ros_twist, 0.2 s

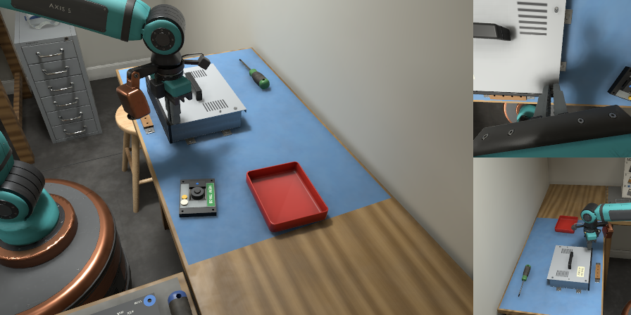R 479 -230 71, 0 0 -100, 12 -99 0, 7. Camera 195 -957 633, 40 62 -67, 85 -52 3

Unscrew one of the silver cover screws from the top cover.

twist: {linear: {x: -0.005, y: -0.002, z: 0.000}, angular: {x: 0.00, y: -0.01, z: 2.09}}
gripper: {position: 0.000}
